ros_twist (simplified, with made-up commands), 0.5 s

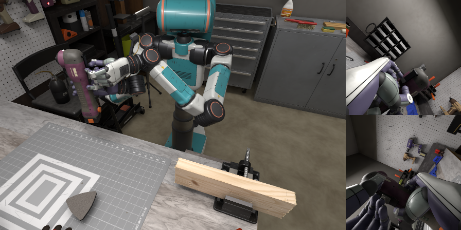R 593 -190 271, 94 3 34, 3 -100 1, 44, tips 15 18 122, 20 79 123, 4 74 123, -13 74 119, -28 93 103. L 575 -170 331, 37 -93 2, -93 -37 -2, 9, tips 17 -27 104, 18 -67 105, 6 -36 87, -8 -31 78, -18 -32 70. Camera 1034 292 634, -72 -26 -64, -35 94 1

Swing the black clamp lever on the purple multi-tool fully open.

right_twist: {linear: {x: 0.000, y: 0.000, z: 0.000}, angular: {x: 0.00, y: 0.00, z: 0.00}}
right_gripper: {position: 0.029}
right_thumb: {thumb_x: 0.000, thumb_y: 0.000, thumb_z: 0.000}
right_index: {index_x: 0.000, index_y: 0.000, index_z: 0.000}
right_middle: {middle_x: 0.000, middle_y: 0.000, middle_z: 0.000}
right_ring: {ring_x: 0.001, ring_y: 0.005, ring_z: 0.002}
right_little: {little_x: 0.000, little_y: 0.000, little_z: 0.000}
left_twist: {linear: {x: 0.001, y: -0.002, z: 0.000}, angular: {x: 0.00, y: 0.00, z: 0.00}}
left_gripper: {position: 0.006}
left_thumb: {thumb_x: -0.001, thumb_y: -0.006, thumb_z: -0.001}
left_index: {index_x: 0.001, index_y: 0.007, index_z: -0.001}
left_middle: {middle_x: 0.000, middle_y: 0.000, middle_z: 0.000}
left_ring: {ring_x: 0.000, ring_y: 0.000, ring_z: 0.000}
left_little: {little_x: 0.000, little_y: 0.000, little_z: 0.000}
